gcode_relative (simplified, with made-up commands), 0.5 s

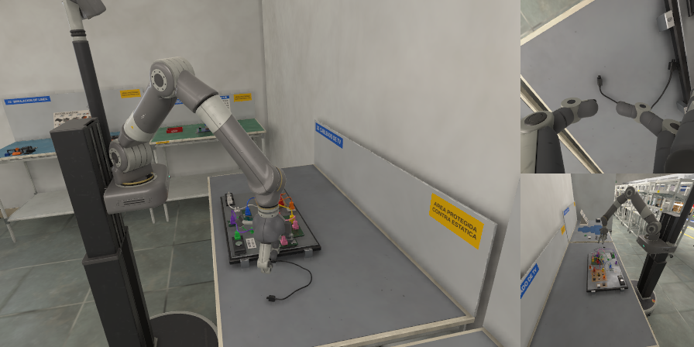R 472 -392 127, 0 1 -100, 51 86 1, 26, tips 0 -26 158, 30 125 157, 0 23 160, -30 124 157. Base. Camera 302 -1188 739, 18 92 -36, 98 -21 -6

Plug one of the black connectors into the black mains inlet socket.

G91 G1 X-4.3 Y-16.8 Z-75.2 A-0.1 B0.4 C3.2 S25.5
